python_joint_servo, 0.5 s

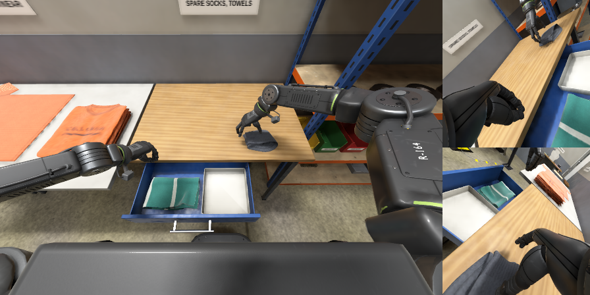R joints 90 31 -113 73 120 -53 -59, 563 -129 892, -1 -20 -98, 3 98 -20, 81, tips 13 -8 104, 20 86 105, 5 87 105, -8 33 55, -18 32 50. L joints 77 86 -104 133 42 -34 41, 410 259 918, 10 -5 -99, -88 46 -11, 0, tips 13 -37 104, 20 -45 105, 5 -42 106, -8 -35 51, -18 -33 46. Torso joints 745. Base. Head 0 55. Camera 126 1 1404, 57 0 -82, 0 -100 0
right.servo_j([1.565, 0.538, -1.970, 1.269, 2.099, -0.921, -1.033])
right.gripper.move(0.081)
right.move_thumb(0.013, -0.008, 0.104)
right.move_index(0.020, 0.086, 0.105)
right.move_middle(0.005, 0.087, 0.105)
right.move_ring(-0.008, 0.033, 0.055)
right.move_little(-0.018, 0.032, 0.050)
left.servo_j([1.346, 1.504, -1.816, 2.322, 0.728, -0.589, 0.714])
left.gripper.move(0.000)
left.move_thumb(0.013, -0.037, 0.104)
left.move_index(0.020, -0.045, 0.105)
left.move_middle(0.005, -0.042, 0.106)
left.move_ring(-0.008, -0.035, 0.051)
left.move_little(-0.018, -0.033, 0.046)
torso.move(0.745)
base.move(0.000, 0.000, 0.000)
head.move(0.000, 0.960)

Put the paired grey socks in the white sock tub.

right.servo_j([1.445, 0.508, -1.949, 1.158, 2.076, -0.883, -1.119])
right.move_thumb(0.012, -0.007, 0.105)
right.move_middle(0.005, 0.086, 0.105)
right.move_little(-0.017, 0.032, 0.050)
left.move_thumb(0.013, -0.042, 0.103)
left.move_index(0.020, -0.043, 0.104)
left.move_middle(0.005, -0.040, 0.104)
left.move_ring(-0.008, -0.034, 0.051)
head.move(-0.003, 0.959)
